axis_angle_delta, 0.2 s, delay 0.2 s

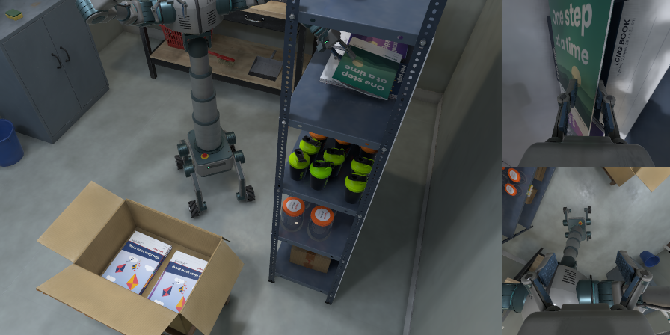R 309 -141 1434, 0 0 -100, 0 -100 0, 96. L 667 452 1352, 49 59 -64, -42 -49 -77, 30. Base. Camera 1773 -304 2219, -62 21 -76, 32 95 0

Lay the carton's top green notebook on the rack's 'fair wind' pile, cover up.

right position: 0.0 0.0 0.0
left position: -2.7 -3.0 0.0; rotation: -0.81 0.58 -0.02 3.4; gripper: 3.4
